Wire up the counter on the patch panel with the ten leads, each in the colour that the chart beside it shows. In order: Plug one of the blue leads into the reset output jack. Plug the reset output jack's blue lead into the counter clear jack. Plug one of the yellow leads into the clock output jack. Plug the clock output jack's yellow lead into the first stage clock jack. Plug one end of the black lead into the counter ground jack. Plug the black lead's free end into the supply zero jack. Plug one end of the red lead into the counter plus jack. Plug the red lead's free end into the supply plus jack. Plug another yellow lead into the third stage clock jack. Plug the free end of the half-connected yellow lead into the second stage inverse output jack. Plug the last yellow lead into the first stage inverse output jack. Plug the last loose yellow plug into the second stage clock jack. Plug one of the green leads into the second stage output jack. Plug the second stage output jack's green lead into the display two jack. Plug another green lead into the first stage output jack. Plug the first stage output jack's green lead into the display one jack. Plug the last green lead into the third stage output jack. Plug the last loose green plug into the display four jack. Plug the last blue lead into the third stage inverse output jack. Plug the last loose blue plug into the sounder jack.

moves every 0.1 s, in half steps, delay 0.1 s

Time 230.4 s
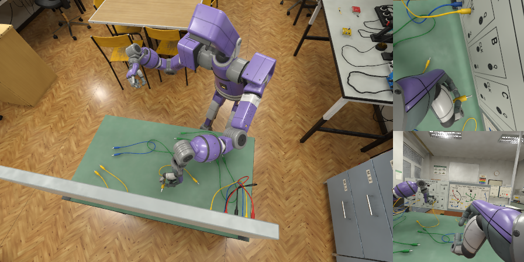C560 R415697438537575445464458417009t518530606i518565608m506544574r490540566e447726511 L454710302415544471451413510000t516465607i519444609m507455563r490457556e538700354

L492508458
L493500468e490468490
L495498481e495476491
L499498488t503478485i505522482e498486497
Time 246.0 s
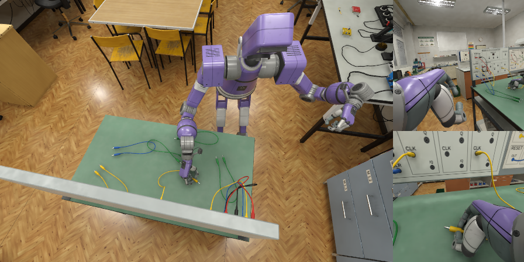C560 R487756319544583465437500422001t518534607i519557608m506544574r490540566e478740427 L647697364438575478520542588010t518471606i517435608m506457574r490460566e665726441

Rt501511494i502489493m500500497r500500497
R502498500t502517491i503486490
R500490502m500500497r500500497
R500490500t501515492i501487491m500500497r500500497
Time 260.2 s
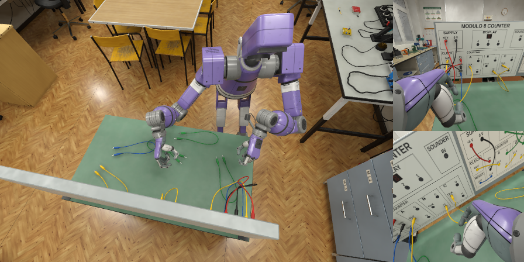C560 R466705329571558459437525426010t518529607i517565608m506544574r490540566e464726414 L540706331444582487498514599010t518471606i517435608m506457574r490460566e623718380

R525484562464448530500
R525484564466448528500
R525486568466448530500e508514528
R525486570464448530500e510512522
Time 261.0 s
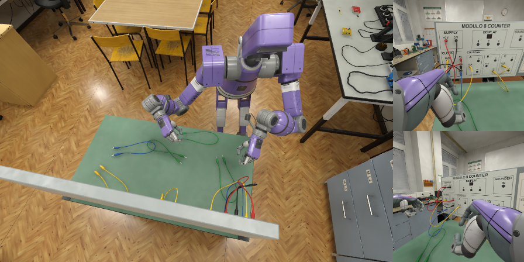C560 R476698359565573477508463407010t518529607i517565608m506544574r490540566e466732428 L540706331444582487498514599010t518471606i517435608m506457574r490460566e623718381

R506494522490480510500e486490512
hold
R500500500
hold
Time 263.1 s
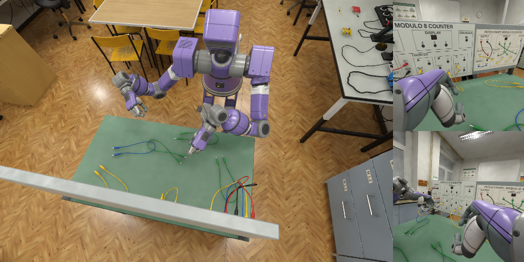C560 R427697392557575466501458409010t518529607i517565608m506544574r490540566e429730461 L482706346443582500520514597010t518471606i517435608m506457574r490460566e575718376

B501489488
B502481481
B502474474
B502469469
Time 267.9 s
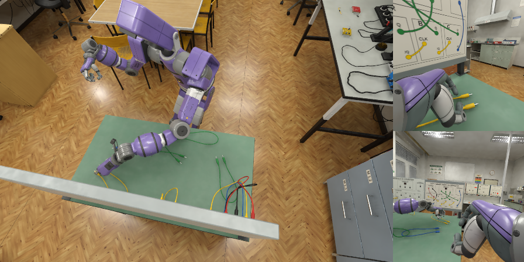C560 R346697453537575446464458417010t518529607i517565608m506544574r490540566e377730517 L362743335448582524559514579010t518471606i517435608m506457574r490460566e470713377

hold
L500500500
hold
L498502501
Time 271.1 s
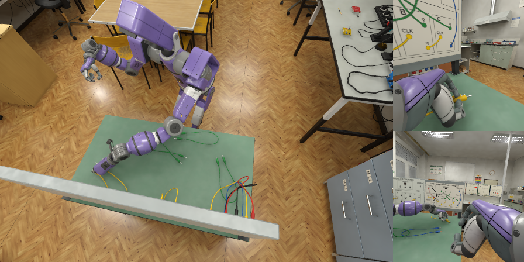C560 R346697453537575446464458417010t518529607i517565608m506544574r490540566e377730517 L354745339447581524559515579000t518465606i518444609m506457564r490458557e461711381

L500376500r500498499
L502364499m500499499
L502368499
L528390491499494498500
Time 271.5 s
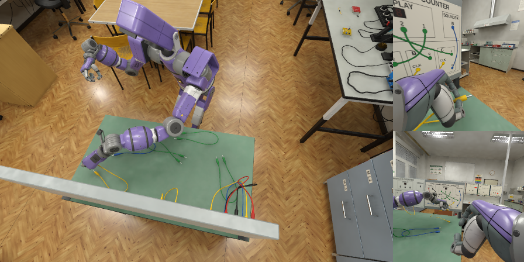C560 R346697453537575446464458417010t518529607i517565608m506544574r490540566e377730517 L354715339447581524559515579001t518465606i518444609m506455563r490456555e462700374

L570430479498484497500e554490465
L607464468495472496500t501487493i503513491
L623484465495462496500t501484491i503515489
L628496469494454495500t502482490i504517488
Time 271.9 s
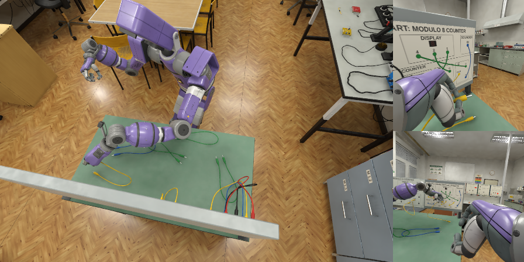C560 R346697453537575446464458417010t518529607i517565608m506544574r490540566e377730517 L371705334446583513546516587001t518465606i518444609m506455562r490456555e472700369

L628502472491450495500t502480488i504519486
L630508475489446493500t502478486i504521483
L630510478489444493500t503476484i506523481e569516497
L628512479488440491500i505523481e560510499
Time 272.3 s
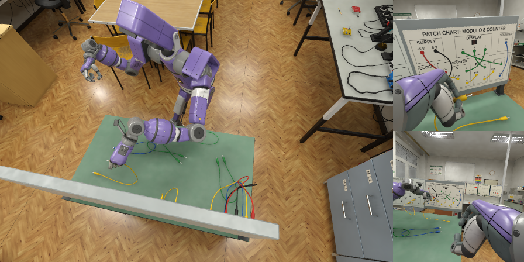C560 R346697453537575446464458417010t518529607i517565608m506544574r490540566e377730517 L399705328449585487511522597000t518465607i519444609m506455562r490456555e490707367

L628516479488436491500e550510502
L627518477488434491500e541512504
L627522477488434491500e536510505
L608520479490442490500
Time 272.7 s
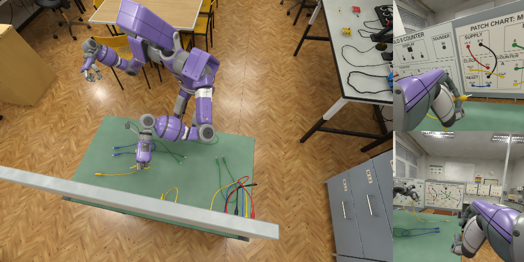C560 R346697453537575446464458417010t518529607i517565608m506544574r490540566e377730517 L427707322465584459468530590000t518465607i519444609m506455562r490456555e502709367

L586516481491454492500
L568514483494464495500e492548529
L566516481494464495500e472582555
L588524472492454493500e473582559
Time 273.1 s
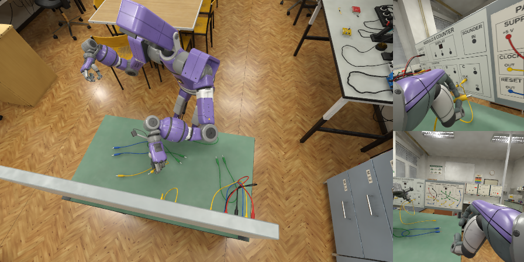C560 R346697453537575446464458417010t518529607i517565608m506544574r490540566e377730517 L445710318484583446443537573000t518465607i519444609m506455562r490456555e505713370

L609528461489446493500e487560551
L617532452489444493500e490548546
L612532446489448493500e479538542
L605536439491454492500e468532537
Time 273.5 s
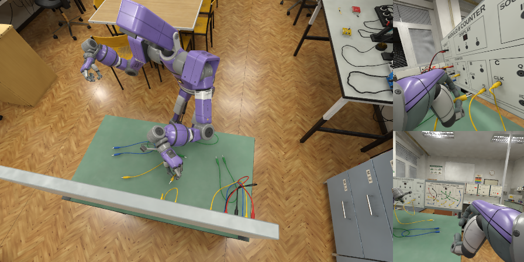C560 R347697453537575446464458417010t518529607i517565608m506544574r490540566e377730517 L469715310509579439422543545000t518465607i519444609m506455562r490456555e501727381

L595536436492460493500e462522527
L580534437495470494500e475506510
L564530442496478495500e495492491
L552526447495484496500
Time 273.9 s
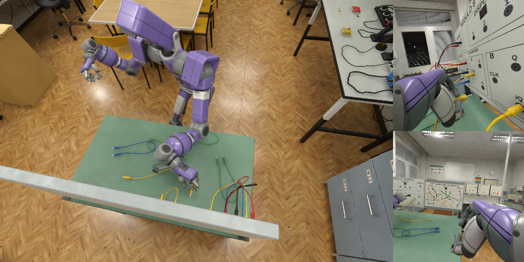C560 R346697453537575446464458417010t518529607i517565608m506544574r490540566e377730517 L489722297528576441415548521000t518465607i519444609m506455562r490456555e495732386

L542524452498488497500
L520514454499494498500
L501506456
L493500465
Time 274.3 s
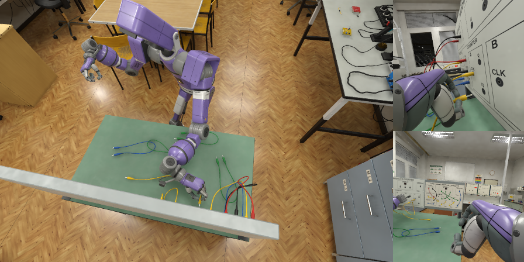C560 R346697453537575446464458417010t518529607i517565608m506544574r490540566e377730517 L496725287533574442414549514000t518465607i519444609m506455562r490456555e495728381

L493500478t502478485i505522482
L496500488t502480487i504520484
L498500494t502484491i504517488m500500499r499500499
Lt501489494i503513491
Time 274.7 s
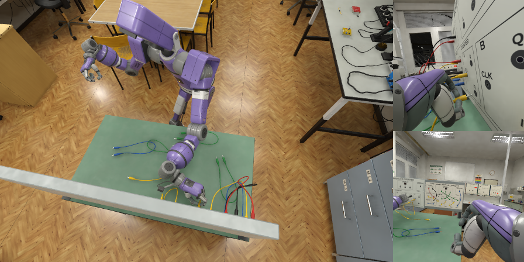C560 R346697453537575446464458417010t518529607i517565608m506544574r490540566e377730517 L495725283533574442414549514000t518465607i519444609m506455562r490456555e493724378

hold
hold
L499498498504502499500
L498494497510502497500
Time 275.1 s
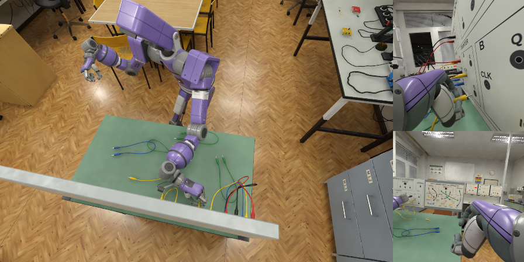C560 R346697453537575446464458417010t518529607i517565608m506544574r490540566e377730517 L495725283533575442414549515000t518465607i518444609m506455562r489456555e492724378

L499492496515502496500
L499492496515502496500m500500501r501500501
L498496494
L498498494
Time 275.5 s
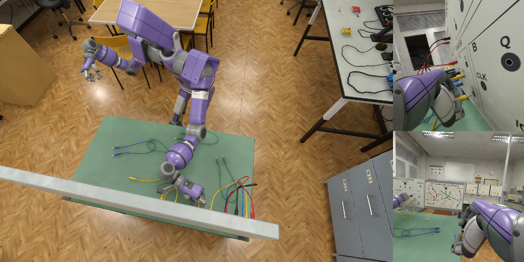C560 R346697453537575446464458417010t518529607i517565608m506544574r490540566e377730517 L495724282534579449416550520000t518465607i518444609m506455562r490456555e491722376

L498500494
L498500491500502500500
L497500492
L498500494
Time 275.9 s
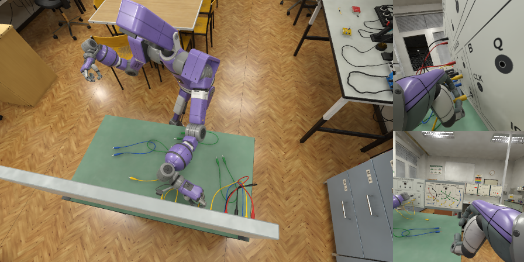C560 R346697453537575446464458417010t518529607i517565608m506544574r490540566e377730517 L495724281534579449416550521000t518465607i518444609m506455562r490456555e491720375

hold
L498500497498500501500t501486493i503515490
Lt501484491i504517488
Lt502482489i505519486
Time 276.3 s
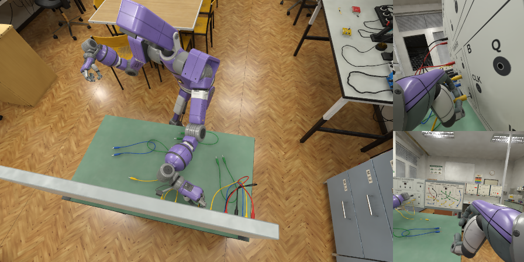C560 R346697453537575446464458417010t518529607i517565608m506544574r490540566e377730517 L495724280534579448415549520000t518465607i519444609m506455562r490456555e490720375

Lt502480487i505521483
Lt503477485i506523481
L498500497497502500500t503477484
L495500491494504499500
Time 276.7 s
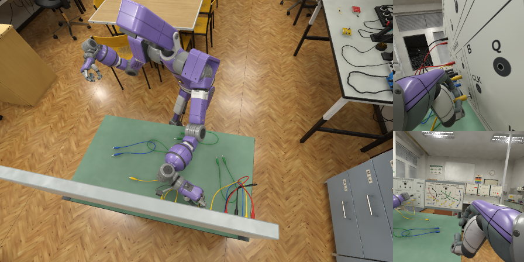C560 R347697453537575446464458417010t518529607i517565608m506544574r490540566e377730517 L495724280533579448415549520000t518465607i518444609m506455562r490456555e490720375

L495500484493506501500i506523480
L492500481492506503500
L493500485494504502500
hold
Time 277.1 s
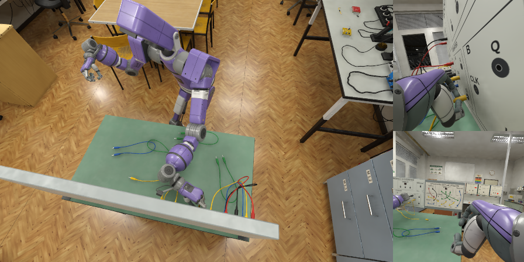C560 R347697454537575445464458417010t518529607i517565608m506544574r490540566e377730517 L494724278531576443416550520000t517465606i518444609m506455562r490456555e491720375

hold
L498498497t503479487i505522483
L500500503500500500500t501490495i502511493
Lt500501500i500501500
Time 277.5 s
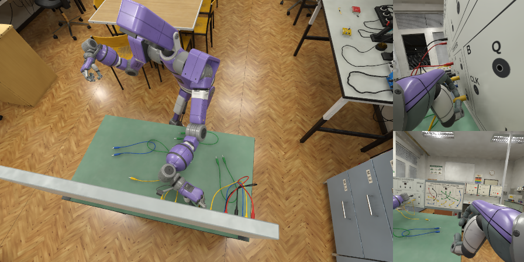C560 R347697454537575446464458417010t518529607i517565608m506544574r490540566e377730517 L494724278531576443416550520000t517464607i518444609m506455562r490456555e491721375

L500500503i500499500
L501498507t500502500i500498500
L503500510t500503500i500497499
L504500515t500504500i500496499
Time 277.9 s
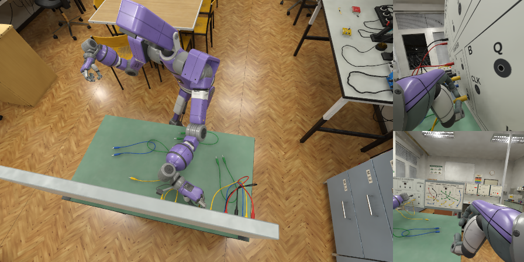C560 R346697453537575446464458417010t518529607i517565608m506544574r490540566e377730517 L494724279531576443416550520002t517466607i518442609m506455562r490456555e491721376

L505500516i499495499m500501505r500502504
L504504512t500501500m500502507r500503506
L503506508m500501508r500502507
L502504503m500500506r500501506
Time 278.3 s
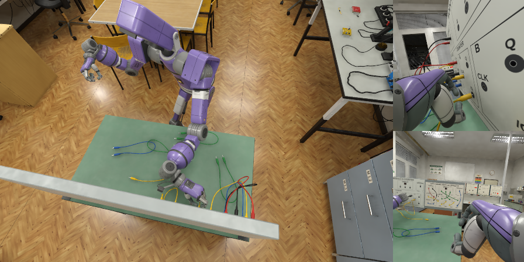C560 R346697453537575446464458417010t518529607i517565608m506544574r490540566e377730517 L495724282531576443416550520007t517469607i518437608m506457568r490459560e493724378

L501502502m500500505r500501505
Lm500500502
Lt501497500i501504500m500500502
Lt501495500i501506500
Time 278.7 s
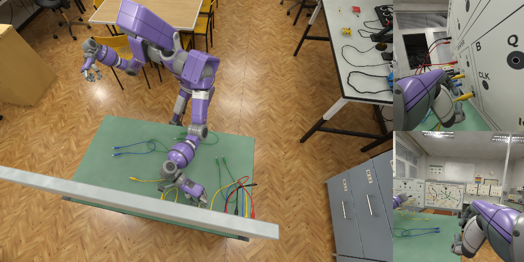C560 R346697453537575446464458417010t518529607i517565608m506544574r490540566e377730517 L495725282531576443416550520007t517469607i518437608m506457573r490460566e493724378

hold
Lt500497500i501506500
Li501506500
Li500506500
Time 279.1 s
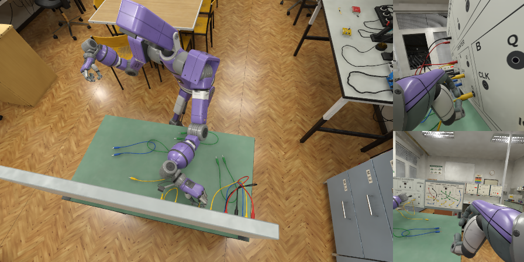C560 R346697453537575446464458417010t518529607i517565608m506544574r490540566e377730517 L495725282531576443416550520000t518464607i519445609m506457574r490460566e493724378

Lt500498500i500501499
Lt500498498i500505497
Lt501491494i502511493m500500497r500499498
Lt502485490i504516489r500500497
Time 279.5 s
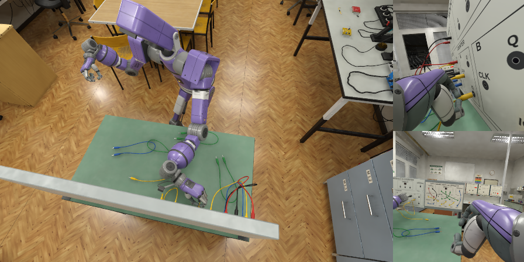C560 R346697453537575446464458417010t518529607i517565608m506544574r490540566e377730517 L495725282531576443416550520000t518463606i519446608m506457574r490460566e493724378

Lt502484490i504517488m500500497
L497500492m500500497r500500497
L496500488t501488494i503514491m500500497r500500497
L494500482t501488493m500500497
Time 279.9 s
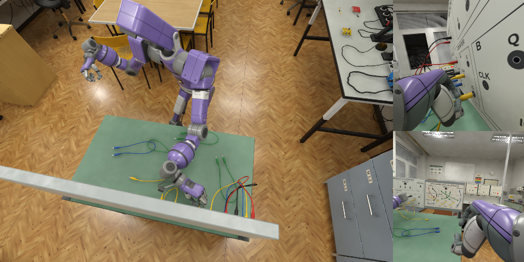C560 R347697454537575446464458417010t518529607i517565608m506544574r490540566e377730517 L495725282531576443416550520000t517463605i519447608m506456570r490460562e493724378

L493500478t502486492i503516489m500500497r500500497
L490500475t503484491i504517488m500500497
L492502473m500500497r500499497
Lm500500497
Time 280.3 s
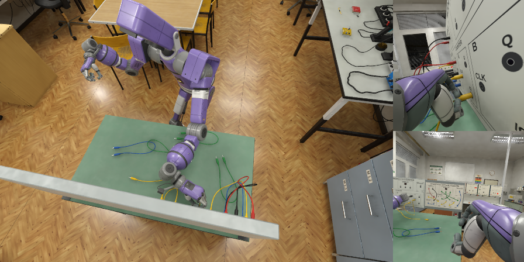C560 R347697454537575445464458417010t518529607i517565608m506544574r490540566e377730517 L495725280532576444416550519000t517462605i519447608m507456566r490460559e492722377

Lm500499498r500499498
hold
hold
L496500488t503485491m500499499r500499499
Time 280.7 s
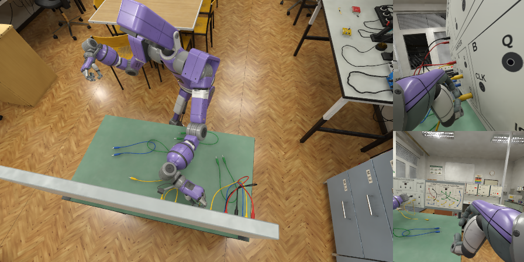C560 R347697454537575445464458417010t518529607i517565608m506544574r490540566e377730517 L495725280532576443415550519000t517462605i519447608m507456564r490459557e492722376

L500500500t502490494i502511492m500500502r500500502
L501502502t501500499i500499497m500503504r500501505
Lt501507502i499490499m500503509r500501507
Lt500509503i498489499m500501508r500500507
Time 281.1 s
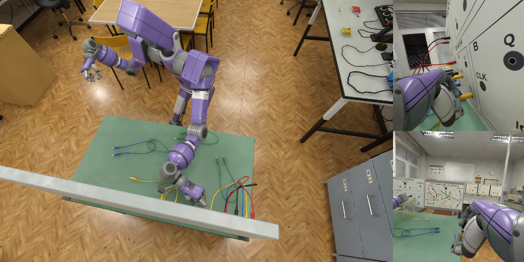C560 R346697453537575446464458417010t518529607i517565608m506544574r490540566e377730517 L495725280531576443416550520000t518462605i519445608m507457566r490459560e493723377

L498498501t500509503i498489501m500499506r500501505
L499492511t500504500i499496501m500498503
L497486525t500500499
L496474546i500501500
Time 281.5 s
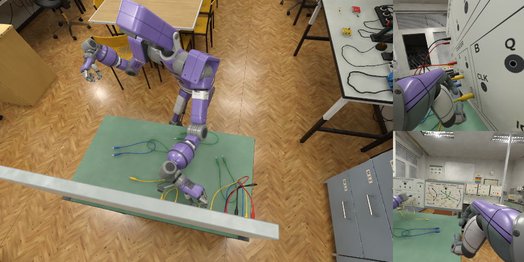C560 R346697453537575446464458417010t518529607i517565608m506544574r490540566e377730517 L495724282531576443416550520011t518471607i517434608m507457574r490460566e493724378

L490468561500502500500e518522519
L464476571501516502500
L436492570504532502500i500501500
L415504566507548499500
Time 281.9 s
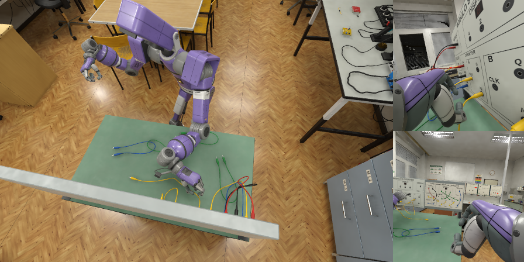C560 R347697453537575446464458417010t518529607i517565608m506544574r490540566e377730517 L489719295526576441417549527010t518470607i517435608m507456574r490460566e496729383

L407510560508558501500e519532541
L407514553511562501500e525526536
L412518543511562501500e525520529
L415522538511564501500e526516523
